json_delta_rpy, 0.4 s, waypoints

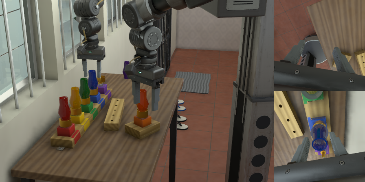R 562 -143 956, 0 0 -100, 96 -27 0, 48. L 409 369 1030, 0 0 -100, 60 -80 0, 67. Base. Camera 579 1465 1511, -12 -92 -37, -99 13 -1

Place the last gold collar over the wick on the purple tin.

{"right": {"position": {"x": -3.8, "y": -4.7, "z": 43.4}, "rotation": {"roll": 1.4, "pitch": -0.4, "yaw": -3.6}}, "left": {"position": {"x": -0.2, "y": -0.3, "z": 0.2}}}
